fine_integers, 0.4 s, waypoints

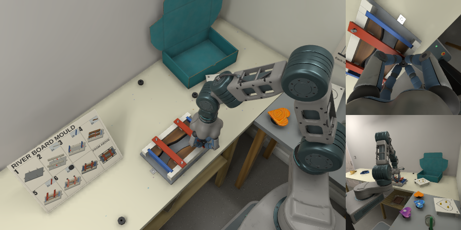R 457 4 68, -1 0 -100, -100 7 1, 19, tips 0 -19 156, 19 0 156, 0 19 156, -19 0 157. Base. Camera 111 435 1049, 43 -35 -83, -65 -76 -1
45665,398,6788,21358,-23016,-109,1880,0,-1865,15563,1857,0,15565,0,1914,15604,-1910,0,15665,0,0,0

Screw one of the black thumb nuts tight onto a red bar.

45666,388,6812,19176,-24878,-101,291,0,-218,14756,-695,0,14063,0,-725,14017,811,0,13959,-7,0,0
